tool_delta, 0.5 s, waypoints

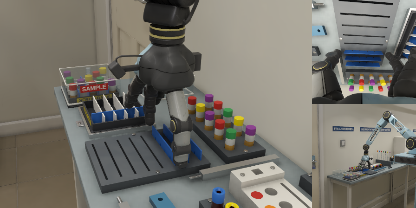R 18 321 588, -1 100 1, -35 -2 94, 131, tips 0 -78 176, 30 124 157, 0 76 179, -30 124 157. Camera 370, 1 41 91, 100 -1 0

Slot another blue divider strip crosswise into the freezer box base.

R501500508500500500501t500499500i500499500m500500500r500499501
